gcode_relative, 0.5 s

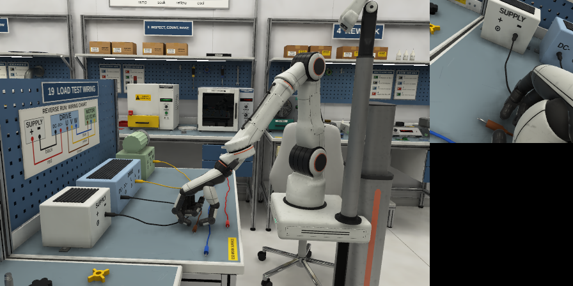R 468 306 8, 0 27 -96, 100 -2 0, 8, tips 24 46 154, 25 88 156, 9 62 105, -14 57 94, -30 56 85. Base. Camera 356 1267 467, 6 -98 -19, -100 -6 2

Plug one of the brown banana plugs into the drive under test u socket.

G91 G1 X0.9 Y1.9 Z-9.7 A-0.1 B-0.1 C0.2 S8.6
M100 (thumb) 0.3 -1.3 0.7
